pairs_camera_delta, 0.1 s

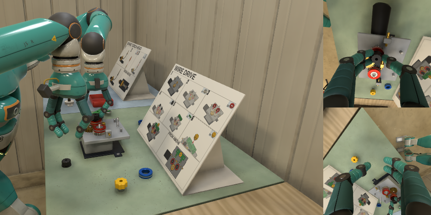R -219 56 647, -5 95 32, -95 -14 26, 28, tips 0 -23 146, 12 22 147, -12 22 147. L -223 23 910, -5 94 34, 89 -12 44, 18, tips 0 19 146, 12 -16 148, -12 -17 147. Base. Camera 444, 4 -94 -33

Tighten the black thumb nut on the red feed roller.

R: position x=+0 y=+0 z=+0 grip=+1 thumb thumb_x=+0 thumb_y=-1 thumb_z=+0 index index_x=+0 index_y=+0 index_z=+0 middle middle_x=+0 middle_y=+1 middle_z=+0 | L: position x=+0 y=+1 z=+0 rotation rx=-1.2 ry=+26.4 rz=+9.3 grip=-18 thumb thumb_x=+0 thumb_y=-18 thumb_z=-8 index index_x=+0 index_y=+14 index_z=-6 middle middle_x=+0 middle_y=+14 middle_z=-6 | base forward=+0 left=+0 turn_left=+0.0
